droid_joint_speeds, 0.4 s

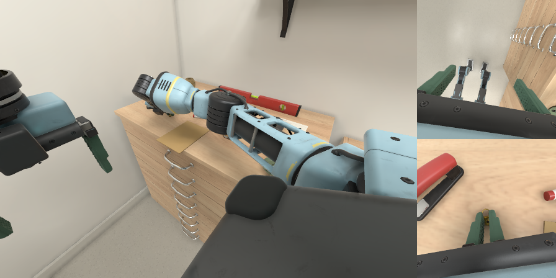R joints 116 30 -79 41 43 -85 -99, 730 -486 17, 22 -58 -79, -94 -35 0, 11. L joints 147 5 -86 87 115 -97 85, 430 -47 186, 0 0 -100, 0 -100 0, 110. Torso joints 345. Camera 187 -69 378, 47 -63 -62, -80 -60 0

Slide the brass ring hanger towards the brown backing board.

[-0.03, 0.20, 0.04, 0.71, 0.01, -0.39, 0.33, 1.00, 0.00, 0.00, 0.00, 0.00, 0.00, 0.00, 0.00, 0.00, 0.000]
